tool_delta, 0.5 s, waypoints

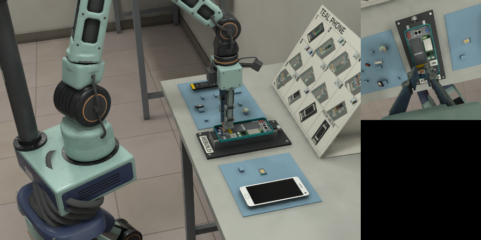R 91 797 1229, 1 100 1, 22 1 -97, 23. Base. Camera 862, -3 54 84, 100 5 0

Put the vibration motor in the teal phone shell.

R499500505500500500497 B500500500
